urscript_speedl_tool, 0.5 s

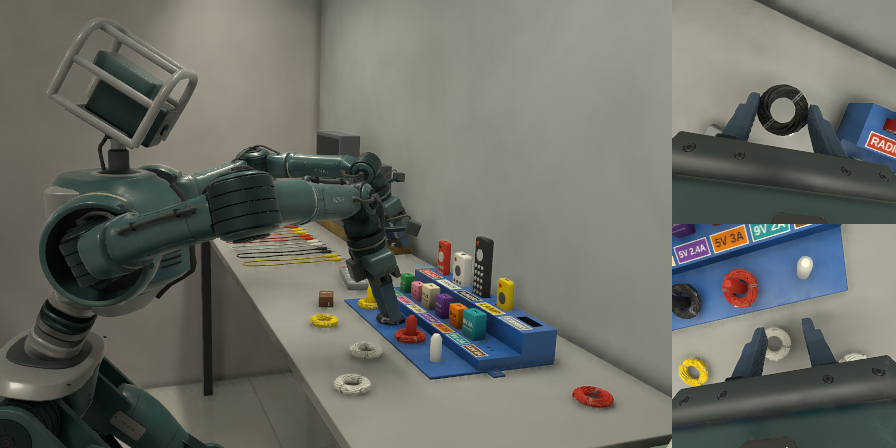R 102 375 1131, 32 94 11, 31 1 -95, 42. L 164 357 1644, 42 88 22, 47 0 -88, 56. Base. Camera 463, 0 19 98, 100 -2 0

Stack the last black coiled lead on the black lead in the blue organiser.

speedl(in_tool([-0.166, 0.154, -0.013, -0.01, -0.50, 0.00]), a=5) # right
rq_move(157) # right
speedl(in_tool([-0.117, 0.199, -0.084, -0.06, 0.01, 0.10]), a=5) # left
rq_move(147) # left
set_base([0.000, 0.000, 0.000])
